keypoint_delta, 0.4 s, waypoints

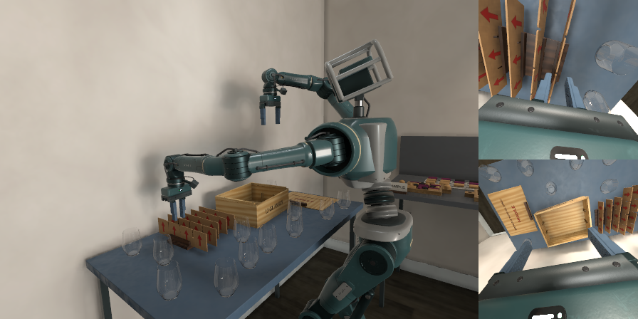R 148 20 1260, 0 100 0, -64 0 -77, 110. L -250 361 987, 0 100 0, -62 0 -78, 27. Base. Camera 1281, -1 15 99, 100 4 0

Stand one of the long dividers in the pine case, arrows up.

R503504501482500472519500529 L500508502504499504498499496 B500500500
